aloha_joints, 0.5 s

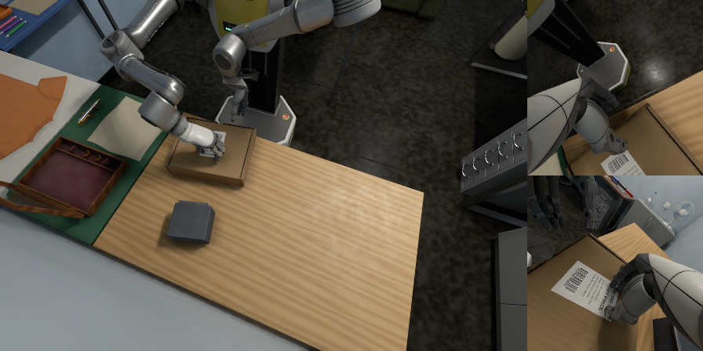R joints 76 28 -57 85 97 -70 -34, 643 79 80, 2 0 -100, -18 98 0, 36, tips 14 25 134, 25 76 135, 6 77 135, -11 77 131. L joints 117 55 -108 138 105 -57 -81, 480 123 107, 57 4 -82, 82 6 57, 65, tips 12 -10 134, 25 -92 136, 7 -92 135, -12 -92 131. Torso joints 581. Base. Camera 996 400 812, -40 -13 -90, -34 94 1
[2.046, 0.962, -1.882, 2.406, 1.831, -0.994, -1.422, 0.63, 0.012, -0.010, 0.134, 0.025, -0.092, 0.136, 0.007, -0.092, 0.135, -0.012, -0.092, 0.131, 1.328, 0.480, -0.999, 1.487, 1.701, -1.222, -0.586, 0.34, 0.014, 0.025, 0.134, 0.025, 0.076, 0.135, 0.006, 0.077, 0.135, -0.011, 0.077, 0.131, 0.581, 0.000, 0.000, 0.000]

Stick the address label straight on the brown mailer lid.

[2.092, 1.127, -1.884, 2.484, 1.912, -1.053, -1.565, 0.65, 0.012, -0.009, 0.134, 0.025, -0.093, 0.136, 0.007, -0.092, 0.135, -0.012, -0.094, 0.131, 1.313, 0.524, -1.001, 1.601, 1.687, -1.211, -0.512, 0.35, 0.014, 0.025, 0.135, 0.025, 0.077, 0.135, 0.006, 0.077, 0.136, -0.011, 0.077, 0.131, 0.581, 0.000, 0.000, 0.000]
